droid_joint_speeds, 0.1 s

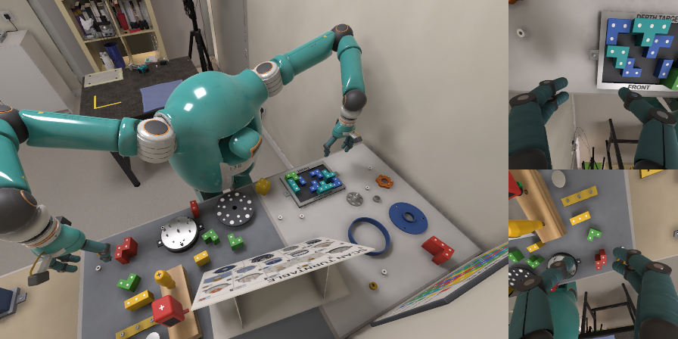R joints 88 143 -75 121 -65 91 -56, 185 -528 242, 0 0 -100, -56 -83 0, 56, tips 0 -37 146, 12 36 147, -12 36 147. L joints 106 97 -102 129 -81 72 -61, 344 331 113, 0 0 -100, -35 -94 0, 74, tips 0 46 146, 12 -45 147, -12 -45 147. Torso joints 475. Base. Camera 597 -366 787, -47 44 -76, 69 72 -2

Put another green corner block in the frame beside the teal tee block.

[-0.17, -0.05, -0.76, 0.24, -0.43, -0.86, 0.71, 0.55, 0.000, 0.000, 0.000, 0.000, 0.000, 0.000, 0.000, 0.000, 0.000, 0.00, 0.00, 0.00, 0.01, 0.00, 0.00, 0.01, 0.41, 0.000, 0.000, 0.000, 0.000, 0.000, 0.000, 0.000, 0.000, 0.000, 0.000, 0.000, 0.000, 0.00]
